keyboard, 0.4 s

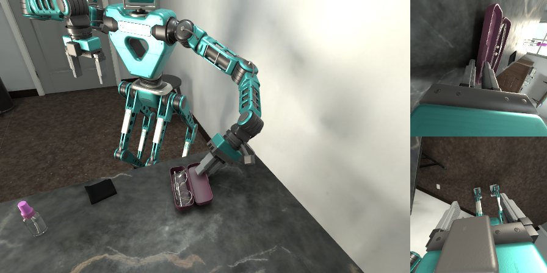R -355 321 713, 0 100 0, -94 0 34, 94. L 29 513 490, -63 70 -33, -69 -70 -17, 19. Camera 542, 4 61 79, 100 -7 0

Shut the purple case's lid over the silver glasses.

L> x3
